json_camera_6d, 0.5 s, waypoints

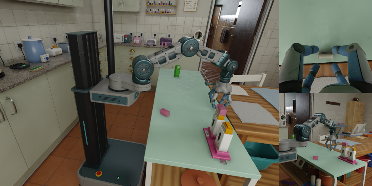R 515 71 1014, -3 90 44, 85 -21 48, 59, tips 0 -39 158, 39 0 157, 0 39 157, -39 0 157. Base. Camera 534, 3 -90 -44
{"arm": {"position": [0.515, 0.071, 1.014], "rotation": [-0.525, -0.389, 0.757, 0.851, -0.206, 0.483], "gripper": 0.059, "thumb": [0.000, -0.039, 0.158], "index": [0.039, 0.000, 0.157], "middle": [0.000, 0.039, 0.157], "ring": [-0.039, 0.000, 0.157]}, "base": [0.000, 0.000, 0.000]}

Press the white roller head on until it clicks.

{"arm": {"position": [0.515, 0.088, 1.022], "rotation": [-0.525, -0.389, 0.757, 0.851, -0.207, 0.483], "gripper": 0.059, "thumb": [0.000, -0.039, 0.158], "index": [0.039, 0.000, 0.157], "middle": [0.000, 0.039, 0.157], "ring": [-0.039, 0.000, 0.157]}, "base": [0.000, 0.000, 0.000]}
